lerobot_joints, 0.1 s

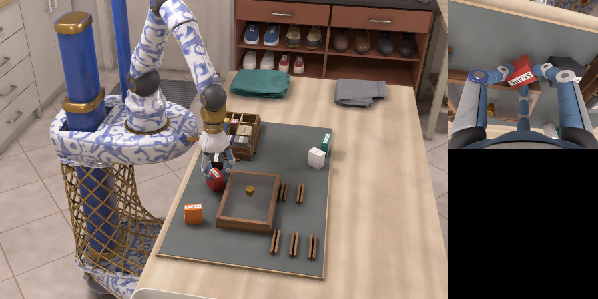R joints 31 20 -13 116 5 45 -117, 357 -269 68, 0 -1 -100, 35 94 -1, 36, tips 0 -26 147, 21 12 146, -23 15 146. Torso joints 495. Base. Camera 641 -1584 1038, -16 82 -55, 98 19 0
{"j1.pos": 31.0, "j2.pos": 19.5, "j3.pos": -12.6, "j4.pos": 115.6, "j5.pos": 5.4, "j6.pos": 45.4, "j7.pos": -116.6, "grip.pos": 26, "thumb_x.pos": 0.0, "thumb_y.pos": -26.3, "thumb_z.pos": 146.6, "index_x.pos": 21.3, "index_y.pos": 12.3, "index_z.pos": 145.8, "middle_x.pos": -23.3, "middle_y.pos": 14.7, "middle_z.pos": 146.4, "t1.pos": 495.1, "forward.pos": 0.0, "left.pos": 0.0, "turn_left.pos": 0.0}

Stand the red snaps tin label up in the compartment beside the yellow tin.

{"j1.pos": 30.8, "j2.pos": 17.9, "j3.pos": -12.8, "j4.pos": 114.7, "j5.pos": 4.8, "j6.pos": 47.8, "j7.pos": -116.1, "grip.pos": 15, "thumb_x.pos": 0.0, "thumb_y.pos": -16.3, "thumb_z.pos": 142.6, "index_x.pos": 12.2, "index_y.pos": 7.1, "index_z.pos": 142.2, "middle_x.pos": -12.3, "middle_y.pos": 5.6, "middle_z.pos": 141.3, "t1.pos": 495.2, "forward.pos": 0.0, "left.pos": -0.1, "turn_left.pos": 0.0}
